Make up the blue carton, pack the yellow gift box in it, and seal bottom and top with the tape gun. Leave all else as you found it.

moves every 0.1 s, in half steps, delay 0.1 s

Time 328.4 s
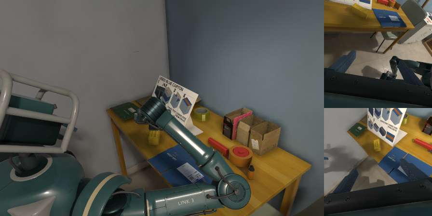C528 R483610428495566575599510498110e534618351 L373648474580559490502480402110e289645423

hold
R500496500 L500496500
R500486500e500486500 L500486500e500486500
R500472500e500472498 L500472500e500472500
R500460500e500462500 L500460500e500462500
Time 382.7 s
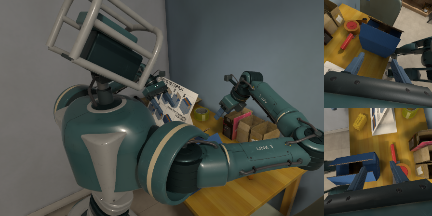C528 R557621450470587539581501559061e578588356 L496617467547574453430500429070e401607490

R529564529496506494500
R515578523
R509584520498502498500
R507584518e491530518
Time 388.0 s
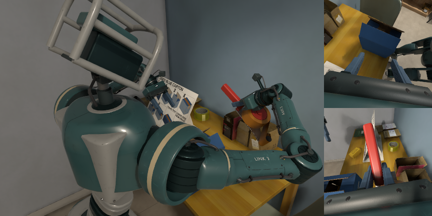C528 R573613465453547574581492557022e577602355 L496617467547574453430500429070e401608490

R531410479545494522500
R533420477547494524500
R535428474549494524500
R537434472551494524500
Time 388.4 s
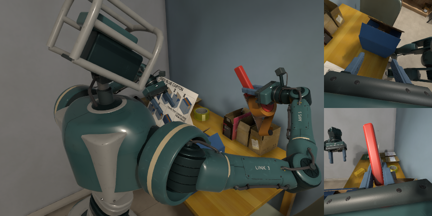C528 R581592459443504582581485557022e575610352 L496617467547574453430500429070e401608490

R537434470551494526500
R537434468549494526500
R533438471547494522500
R519462481529496513500
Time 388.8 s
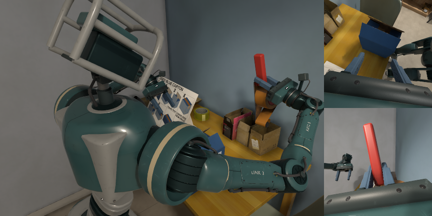C528 R589578453443463573582480554022e572615358 L496617467547574453430500429070e401608490

R506486494510500506500
hold
hold
hold
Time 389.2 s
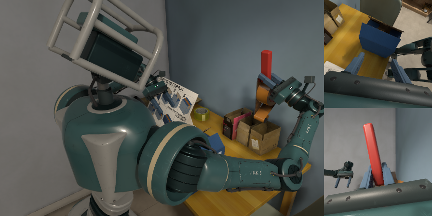C528 R590577452444458572583480553022e571616359 L496617467547574453430500429070e401608490

hold
R498496500
hold
hold
R498498500
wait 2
B497502500
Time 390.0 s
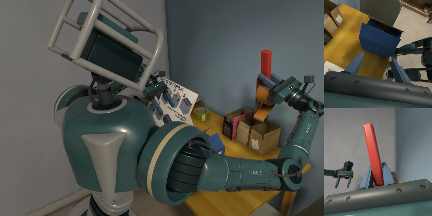C528 R590577452444458572582480553022e571616359 L496617467547574453430500429070e401608490

B490508500
B480516500
B471523500
B464528500
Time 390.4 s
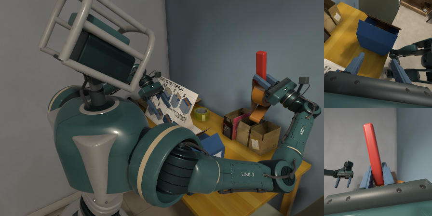C528 R581577450444459572582480553022e561616358 L486617465547574453430500429070e391608488

B461530500
B462530500
R498496500 B466526500
B473521500
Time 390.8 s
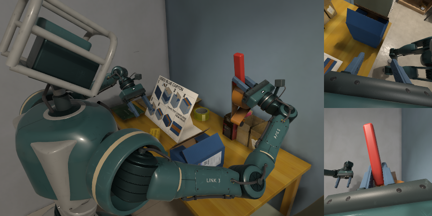C528 R559576447444459572582480553022e540616354 L465617462548574453430500429070e371608485

B482514501
B493506500
hold
hold
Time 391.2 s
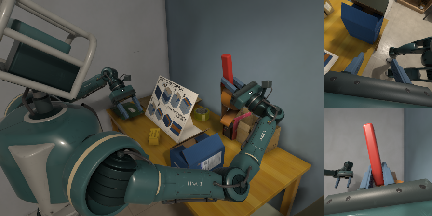C528 R553576446444459572582480553022e534616353 L458617461548574453430500429070e364608484

R500498500502498498500
hold
hold
hold
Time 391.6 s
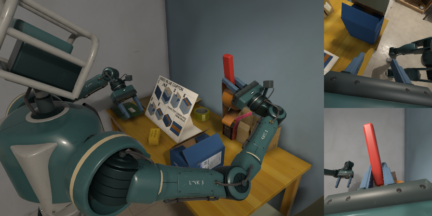C528 R554576446443459571582479553022e535615354 L459617461547574453430500429070e365608484

hold
hold
R495520512500500500500 L541500480500482502514
R491544526500500502500 L582500458502466506527
R491556532498500502500 L598502452502460508500
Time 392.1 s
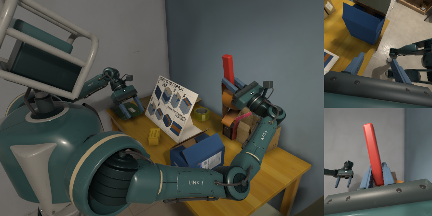C528 R553578447443459571582479553022e534616355 L463617460550575456434499425070e367608484

R489552530498500502500 L596502452502460506530
R487550531 L592500454502460506500
R489548528498500502500 L586502456504462506500
R493528518 L574510461502470504500
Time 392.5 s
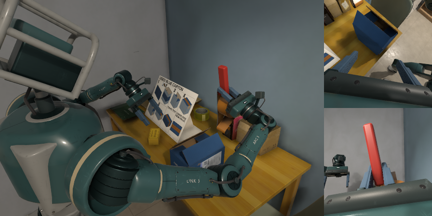C528 R551592455444458572582482554022e530619361 L486617448557579475462498407108e394608485

R496508504 L565514465502478502500
L557516469502482502500
L555518472502484502500
L553520472500484502500
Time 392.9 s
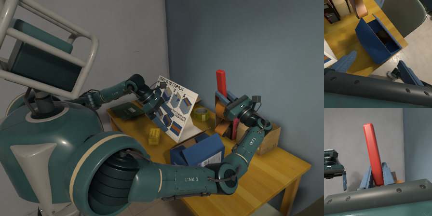C528 R550594456444458572582483554022e530619362 L498620442558580485477499403108e406608482

L551520472500484502500
L551518472502486502500
L553518474502486502500
L553518472502484502500
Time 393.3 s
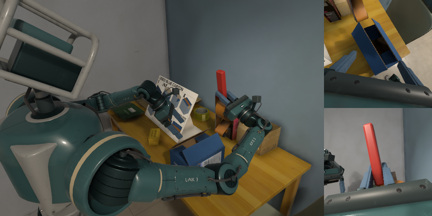C528 R550594456444459572582483554022e530619362 L510624436558581493488499401108e419608476

L547518474502486502500
L527510485500492500500
L510502496
hold
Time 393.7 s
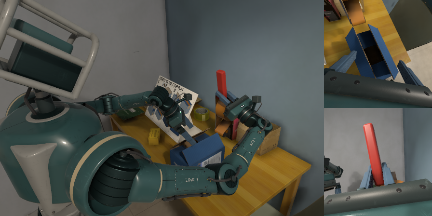C528 R550594456444458572583483554022e530619362 L520628431557582499498500400108e429608470

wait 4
R500498500
hold
hold
hold
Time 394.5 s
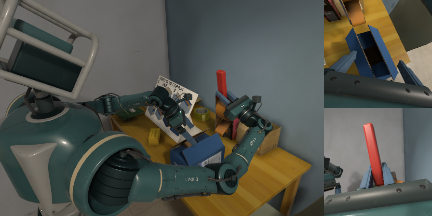C528 R550594456444459572583483554022e530619362 L520628431557582499498500400108e429608470

R496512500 L496514500
R492526500 L494530502500498500500
R490532500 L494536504
R490530498 L494532502500502500484
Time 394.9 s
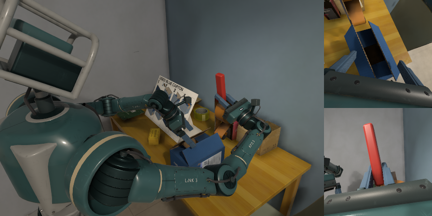C528 R549599456444458572583483554022e529621362 L520632431557582499499500400108e428610470

R490532498 L494524500500512500500
R490532500 L498516500500522500474
R490530500502498498500 L500514502500526500500
R490530498 L500516502500526498484
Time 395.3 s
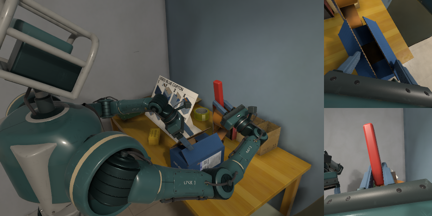C528 R547606456444458572582483554022e527624362 L519637431557582492487500401085e425612471

R494516498 L500518500500528498500
R498504500 L498524500502528500494
L498528502502526500500
R498498500500500500500 L498532500500524502500
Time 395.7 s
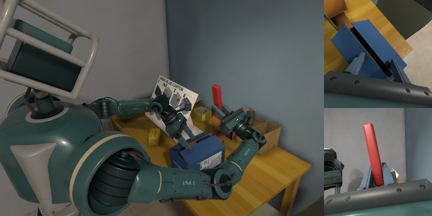C528 R546609456444458571582482554022e526625362 L519641431555581481467500406067e422613472

L500534502500518502500
L500532502500514502500
L498526502
L498518500500502502503
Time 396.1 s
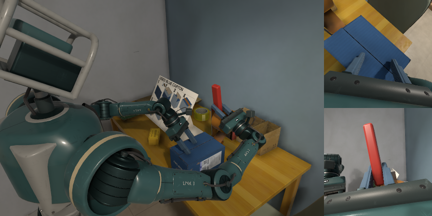C528 R546609456444458571582483554022e526625362 L519645431552581474454500411067e421615472

L498514500500500502503
hold
L500514500502500504497
hold
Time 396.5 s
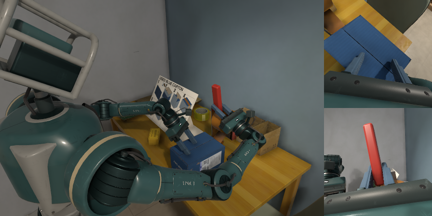C528 R546609456444458571582483554022e526625362 L519645431552581474454500411067e421615472

hold
hold
L498514502500500502500
R502498502
hold
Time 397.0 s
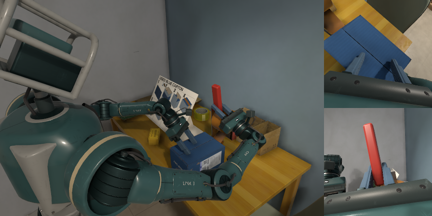C528 R546609456444458571582483554022e526625362 L519646431552581473454500411067e421615472

hold
R500500502
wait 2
R498500494500504500500
R493500486500506500500
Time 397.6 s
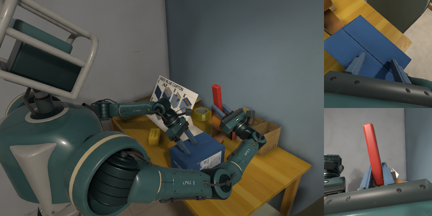C528 R546609456444458571582483554022e526625363 L519646432552581473454500411067e421615472

R491500484
R488500491
R486500493
R486500493
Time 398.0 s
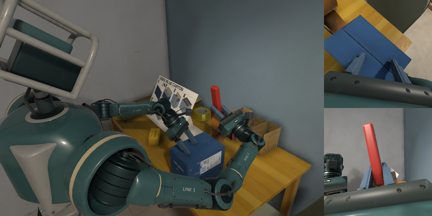C528 R545609453445459573583480552022e526629357 L519646432552581473454500411067e421615472

R490500496
hold
hold
R498496500
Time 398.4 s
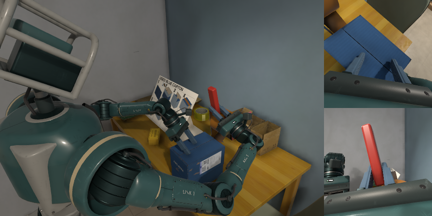C528 R543609452445459573583480551023e525630354 L519646432552581473454500411067e421615472

R496492500
R496484500
R496478500
R496474498
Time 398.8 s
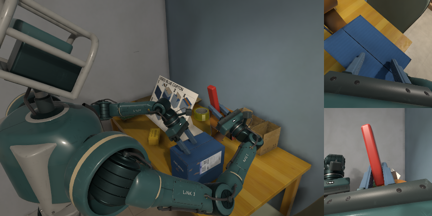C528 R542606452445459573583480551023e526630354 L519646432552581473454500411067e421615472

R496472498
R498468500
R498464502
R498460500
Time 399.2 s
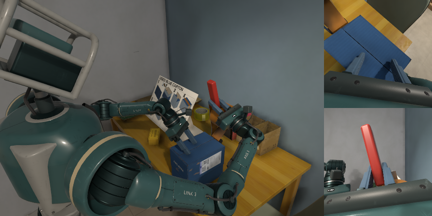C528 R542600452445459573583480551023e527629353 L519646432552581473454500411067e421615472

R496460500
R496468498
R492480494
R494498494
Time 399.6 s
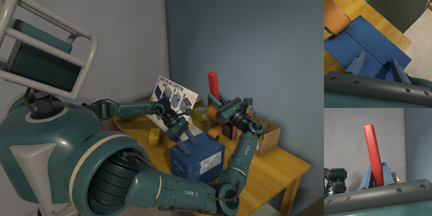C528 R541593451446459573583483552022e528628352 L519646432552581473454500411067e421615472

R496514498
R500522502
R500522502
R500516500
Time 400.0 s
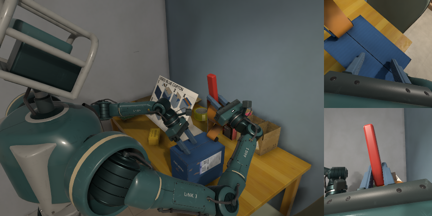C528 R540596451446458573584483552022e527629350 L519646432552581473454500411067e421615472

hold
hold
R500514504
R498510502
R490510496
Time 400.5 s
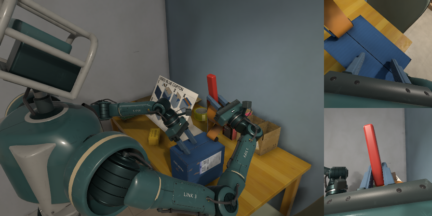C528 R540596450446458573583482552022e527630350 L519646432552581473454500411067e421615472

R482510491 L500510500
R477510487 L500494500
R477510485 L500476502
R475510485 L507470514498512498500
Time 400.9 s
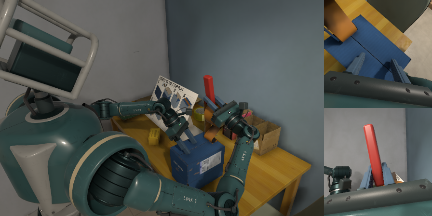C528 R535595448446458573584482552022e526633346 L519643432551582474454500411066e422614472

R475510485 L513482527494524494505
R477510487 L516494537492530492500
R473512485500500498500e497508470 L516498539494534490500
R459512476504500492500e492512462 L516500541494536490500
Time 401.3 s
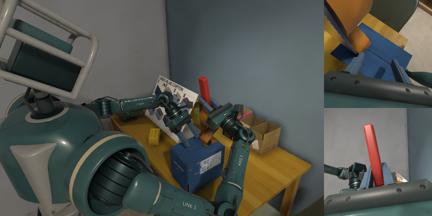C528 R531595445446458573584482552022e525635342 L521641438548578461438498421071e422613472

R444514464505498488500 L516502543494534490500
R436512461505498488500 L518502547494534490500
R432508459505496488500 L516504545494532490500
R432502457507496488500 L509514532496520494500
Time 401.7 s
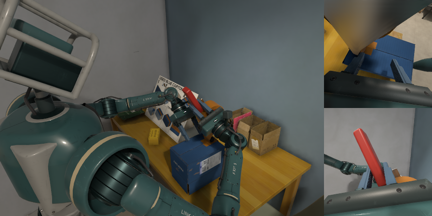C528 R519598438442460571582468548029e522638334 L524641446540572443419499442069e427612469

R430504459507496488500 L505526516500506498504
R434514463505498486500 L502534504502502500500
R440516463507498486500 L502536502
R440516463507498488500 L500528502502500500497
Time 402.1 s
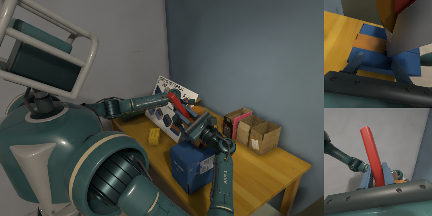C528 R505598429436462567576455547024e519641325 L525645449538570439415500447073e432611466

R440518465507498486500
R442520464509498486500
R442520464509500486500
R442520466507500486500e480504459
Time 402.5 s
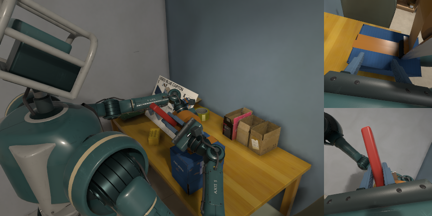C528 R491601420431465564569442543023e514644317 L526645449538569438415500448071e432611465

R442520466507500486500e482500461
R444520466509498486500
R451518468509498488500
R471512481
